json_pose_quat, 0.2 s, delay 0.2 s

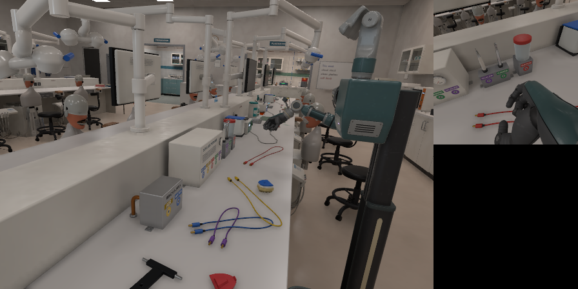R 405 -455 1055, 28 61 -74, 82 -55 -15, 14, tips 17 26 106, 17 66 107, 6 44 74, -10 40 66, -21 39 60. Base. Camera 284 1121 1385, 26 -93 -27, -96 -28 6
{"arm": {"position": [0.405, -0.455, 1.055], "rotation": [0.229, -0.837, -0.412, -0.278], "gripper": 0.014, "thumb": [0.017, 0.026, 0.106], "index": [0.017, 0.066, 0.107], "middle": [0.006, 0.044, 0.074], "ring": [-0.010, 0.040, 0.066], "little": [-0.021, 0.039, 0.060]}, "base": [0.000, 0.000, 0.000]}

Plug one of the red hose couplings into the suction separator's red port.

{"arm": {"position": [0.459, -0.418, 0.977], "rotation": [0.191, -0.759, -0.591, -0.194], "gripper": 0.013, "thumb": [0.017, 0.027, 0.107], "index": [0.017, 0.067, 0.108], "middle": [0.006, 0.043, 0.075], "ring": [-0.010, 0.040, 0.067], "little": [-0.021, 0.039, 0.059]}}
